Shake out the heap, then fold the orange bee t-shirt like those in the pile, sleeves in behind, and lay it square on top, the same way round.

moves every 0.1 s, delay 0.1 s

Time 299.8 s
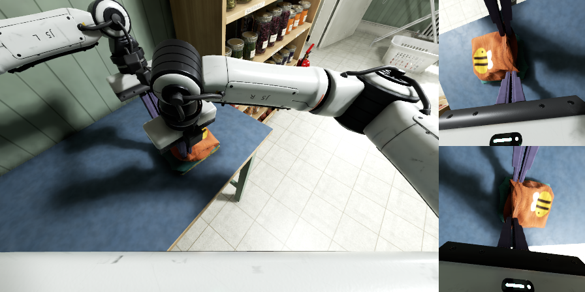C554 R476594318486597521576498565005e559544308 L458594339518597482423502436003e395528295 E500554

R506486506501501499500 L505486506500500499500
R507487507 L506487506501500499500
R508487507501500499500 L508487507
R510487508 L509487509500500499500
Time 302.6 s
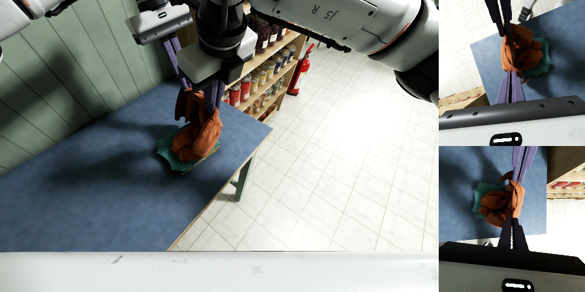C554 R494570335490596527576489564005e572527308 L476570356525596485424510436003e418519305 E500554

hold
hold
hold
hold
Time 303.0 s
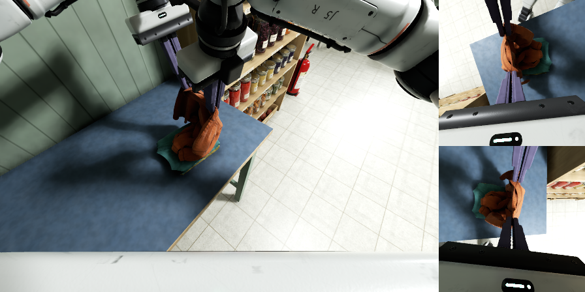C554 R494570335490596527576489564005e572527308 L476570356525596485424510436003e418519305 E500554

hold
hold
hold
hold
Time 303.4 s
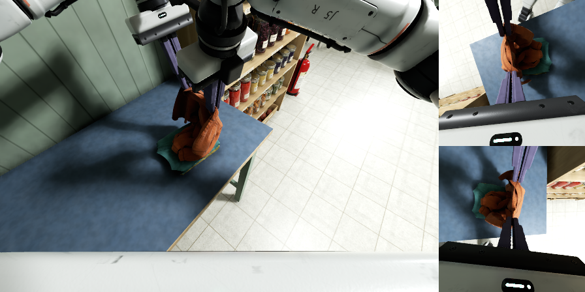C554 R494570335490596527576489564005e572527308 L476570356525596485424510436003e418519305 E500554

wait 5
R500497499 L499496500501499499500
R499494497501499500500 L498493499
R497490497 L497489498
R497488497501500500500 L497487497500500498500
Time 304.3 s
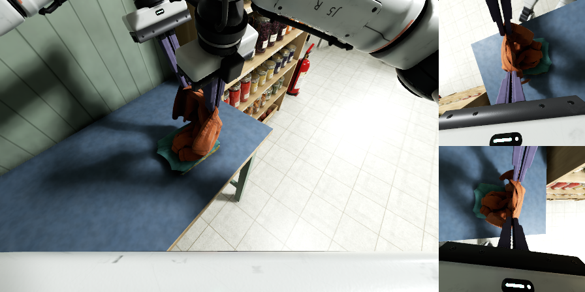C554 R494569334490595528576489564005e572526308 L476568356526596486424511436003e417518304 E500554

R496485496501500499500e496483499 L496485496e492491495
R494482496502499499500e496474497 L494483496501499498500
R494479495503499499500 L494479495501499497500
R494478495502499498500 L494478494501500497500
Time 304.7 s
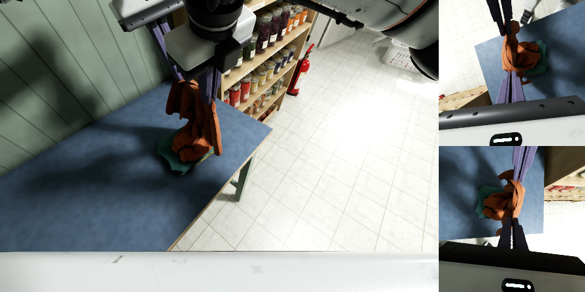C554 R492562333491595531575486565005e570519307 L473562354529595487425514435003e414515302 E500554

R494477495502499498500e491479496 L493477494501500497500
R494476494503499499500e494473493 L493477494501499497500
R494477494503499499500e493475493 L492477493501499497500
R493477494503498498500e492475492 L493477493501499497500
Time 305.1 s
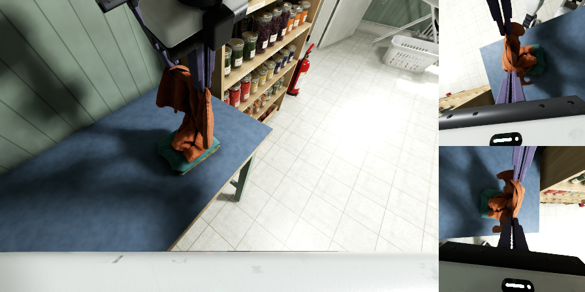C554 R489551330493594534574482565005e567509305 L471551351533594489427519435003e409512300 E500554

R493478494503498498500e493475491 L493478494501499497500
R494480494502499499500e493481492 L493479493501499497500
R495482495502499499500 L494482493501499497500
R495484495503498499500 L494485494501499497500
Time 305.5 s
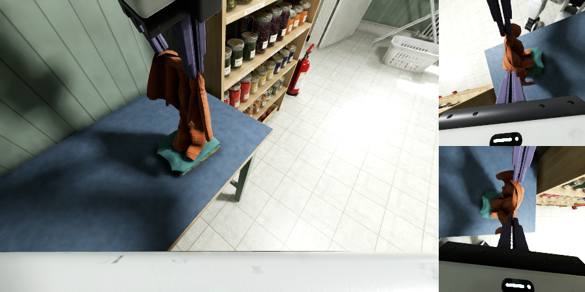C554 R486542328494592538572478566005e564499302 L467542348538592491429523434003e404509297 E500554

R496486495503497499500 L494486494500498498500
R497487495502496499500e498487493 L494487493501497498500
R497488495502495499500e500485492 L494487492501495497500
R497488495503493499500e501486492 L492487491501494497500
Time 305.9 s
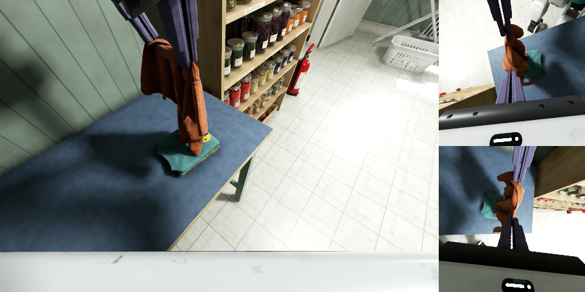C554 R485536326494591541568474568005e562494299 L465536345541591494432527432003e400507293 E500554

R497488496503492499500 L492488490501493497500
R498488497503491499500 L492488489501492497500
R497488496503490499500 L492488489502491497500
R497488496503490499500 L491488489502490497500
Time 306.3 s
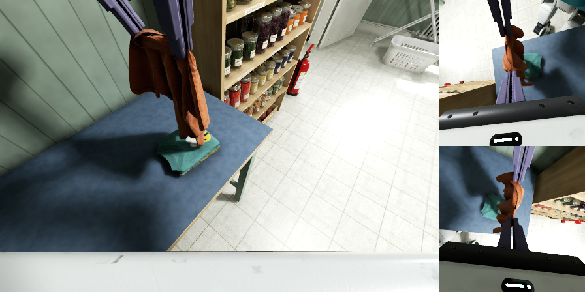C554 R483531324490589544558469575005e563490296 L461530341546589501442531425003e393507288 E500554

R497489497503490499500 L492489489501490498500
R497490497503490499500 L493490489501491498500
R498491498502490499500 L493491490502491498500
R498492498502491500500 L493492491502492498500
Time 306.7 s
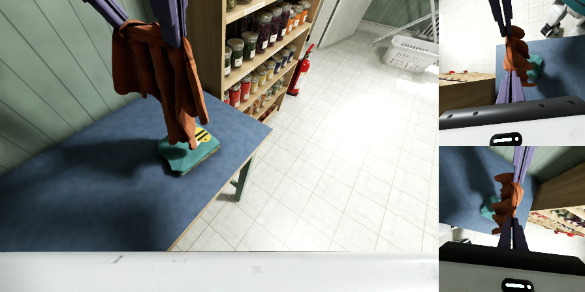C554 R482526322484587546545465582005e564489296 L458526336548587511455535418003e385507281 E500554

R498494499502492500500 L495493492501493498500
R499495499502494500500 L496495493500494499500
R499497499501496500500 L497497495500496499500
R499498500500497500500 L498498497501497499500
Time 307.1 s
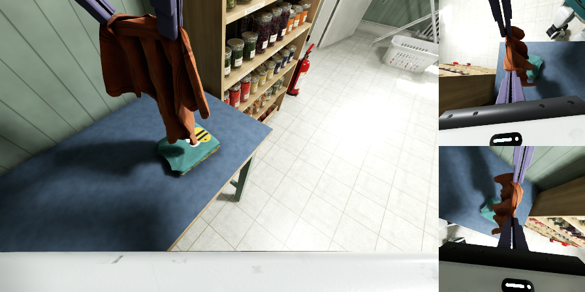C554 R481523322479586547536463585005e566489296 L456523332548586517464537414003e381507276 E500554

hold
hold
hold
hold
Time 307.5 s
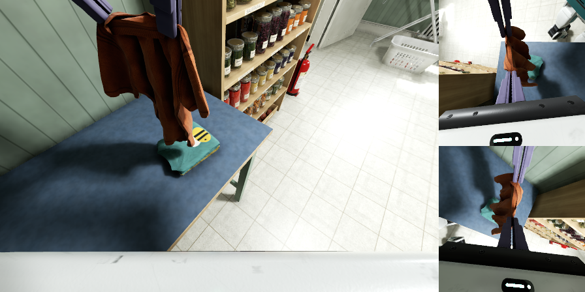C554 R481523322478586546534463586005e567490296 L455523332548586519466538414003e380507275 E500554

hold
hold
hold
hold
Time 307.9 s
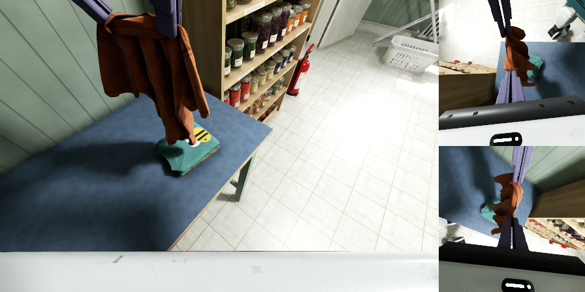C554 R481523322478586546535463586005e567490296 L455523332548586519466538414003e380507275 E500554

hold
hold
hold
hold
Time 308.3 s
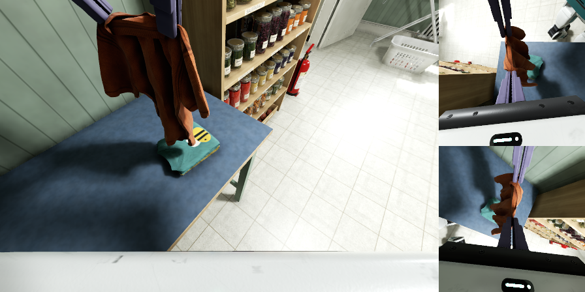C554 R481523322478586546535463586005e567490296 L455523332548586519466538414003e380507275 E500554

hold
hold
hold
hold
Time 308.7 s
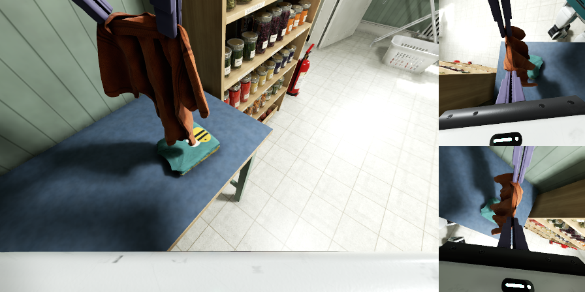C554 R481523322478586546535463586005e567490296 L455523332548586519466538414003e380507275 E500554

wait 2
B500500501
B500500507
B500500517
B500500529
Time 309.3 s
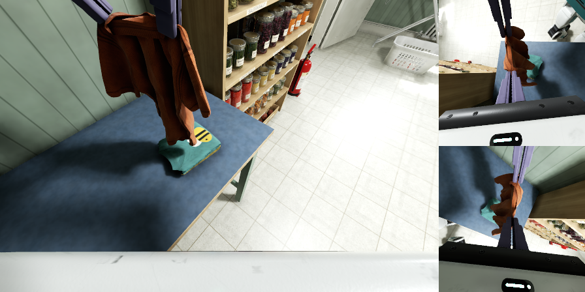C554 R481523322478586546535463586005e567490295 L455523332548586519466538414003e380507276 E500554

B500500540
R499500499 L499499500 B500500549
B500500557
L499500499 B500500565
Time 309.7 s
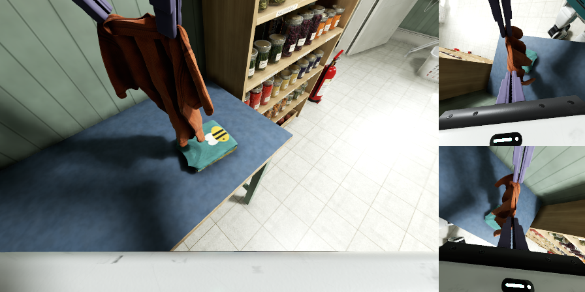C554 R481523322478586546535463586005e568490294 L455522332548586519466538414003e381507277 E500554

R499499500 B500500571
L499500500 B500500574
B500500576
B500500577
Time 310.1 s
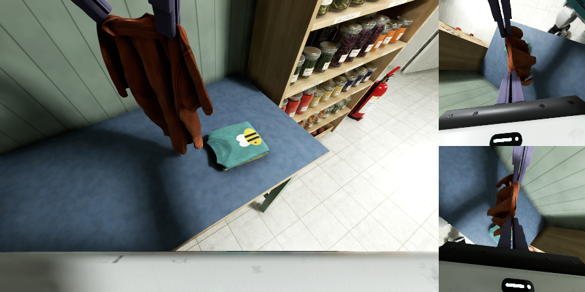C554 R481523322478586546535463586005e569490294 L455523332548585519466538414003e381507278 E500554

R500500500501499500500 B500500575
B500500572
R501500500500500500500 B500500567
B500500561
